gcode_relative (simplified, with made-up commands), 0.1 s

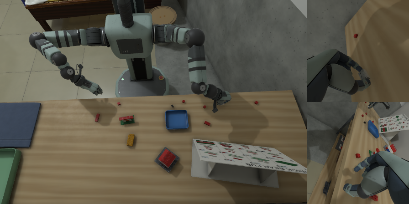R 377 -202 62, 2 5 -100, 36 93 5, 21, tips 13 16 104, 13 63 106, 5 37 62, -9 34 55. L 470 513 44, 0 6 -100, 23 -97 -6, 12, tips 13 -23 104, 13 -56 105, 6 -37 56, -8 -35 50. Base. Camera 911 158 1037, -42 -3 -91, 2 100 -4

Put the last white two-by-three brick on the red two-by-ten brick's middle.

T1 G91 G1 X0.0 Y0.0 Z0.0 A0.0 B0.0 C0.0 S20.9
T2 G91 G1 X3.1 Y-23.4 Z1.6 A0.1 B0.0 C-3.9 S0.0
